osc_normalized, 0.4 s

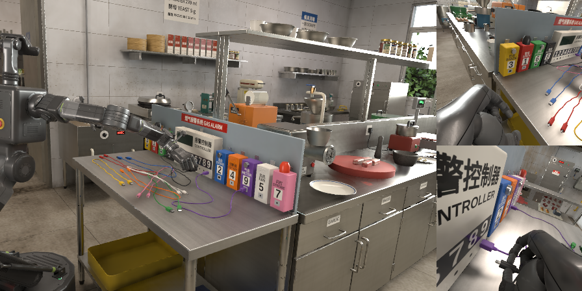R 333 -783 47, 22 -34 -92, -47 -86 20, 1, tips 19 34 106, 20 56 108, 7 45 62, -10 43 55, -22 42 51. L 574 -17 135, -47 -47 -74, -71 70 0, 13, tips 15 -27 124, 15 -66 125, 6 -44 74, -10 -41 66, -21 -39 59. Base. Camera -1091 -1431 526, 92 34 -21, 36 -93 6

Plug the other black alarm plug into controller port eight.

[-0.036, 0.021, 0.021, 0.000, 0.000, 0.000, 0.99, -0.001, -0.020, 0.009, 0.000, 0.019, 0.008, 0.000, 0.000, 0.000, 0.000, 0.000, 0.000, 0.000, 0.000, 0.000, 0.000, 0.000, 0.000, 0.000, 0.000, 0.000, 0.72, 0.000, 0.000, 0.000, 0.000, 0.000, 0.000, 0.000, 0.000, 0.000, 0.000, 0.000, 0.000, 0.000, 0.000, 0.000, 0.000, 0.000, 0.000]
